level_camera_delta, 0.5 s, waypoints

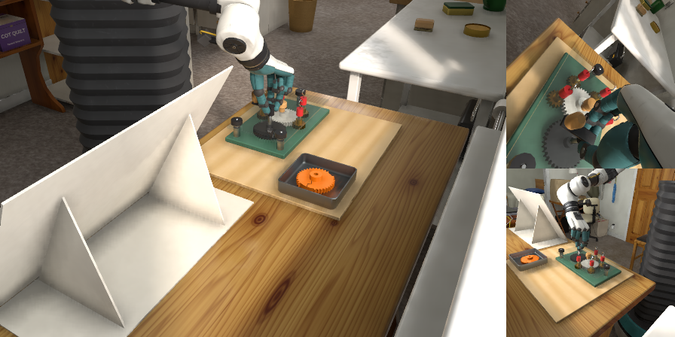R 40 467 943, 10 99 -6, 57 -1 82, 8, tips 15 34 124, 23 57 125, 7 58 125, -10 43 56, -22 41 51. Base. Camera 550, 0 56 83, 100 -1 0

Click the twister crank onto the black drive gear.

R500509500500500500492t501515495i499495498m499490495r500500500l500500500 B500500500
